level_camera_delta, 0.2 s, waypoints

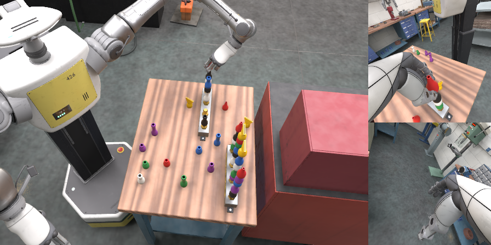R -351 820 172, 0 100 0, 73 0 -69, 94, tips 10 -3 134, 26 106 136, 6 108 135, -11 43 72. L 123 957 951, -28 93 24, 63 -1 78, 22, tips 15 -31 134, 26 -70 135, 6 -68 134, -11 -47 60. Base. Camera 1196, 0 83 55, 100 0 0

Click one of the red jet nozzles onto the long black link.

R500500500500500500483t502509500i500490499m500489500r500500500 L500501500500500500487t500501500i500500500r500500500 B500500500
